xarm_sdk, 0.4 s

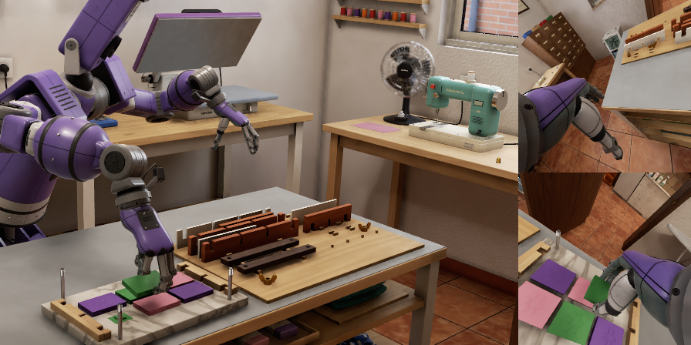R 518 -588 83, -13 10 -99, 79 -59 -17, 47, tips 15 14 124, 24 76 126, 7 76 125, -10 43 56. L 455 302 121, 0 0 -100, -100 0 0, 96, tips 15 12 123, 21 -106 124, 4 -106 125, -13 -107 122. Base. Camera 952 -1802 654, -19 94 -27, 98 21 4
right.set_servo_cartesian([518.3, -588.3, 83.2, -170.5, -0.2, 53.2])
right.set_gripper_position(418)
right.move_thumb(14.8, 13.8, 124.3)
right.move_index(23.9, 75.7, 125.7)
right.move_middle(6.7, 76.2, 125.1)
right.move_ring(-9.9, 42.6, 55.8)
left.set_servo_cartesian([455.1, 301.6, 121.5, 179.9, 0.0, -89.9])
left.set_gripper_position(850)
left.move_thumb(15.0, 12.0, 123.1)
left.move_index(21.1, -105.6, 124.2)
left.move_middle(4.0, -106.2, 125.3)
left.move_ring(-12.6, -106.9, 121.5)
base.move(0.0, 0.0, 0.0)

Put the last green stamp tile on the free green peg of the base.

right.set_servo_cartesian([486.5, -634.2, 61.5, -168.7, 0.4, 55.7])
right.set_gripper_position(285)
right.move_thumb(16.0, 29.0, 122.3)
right.move_index(22.9, 66.4, 124.4)
right.move_middle(6.1, 70.6, 123.9)
right.move_ring(-9.8, 41.8, 56.5)
left.set_servo_cartesian([455.3, 301.7, 121.2, 179.9, 0.0, -89.9])
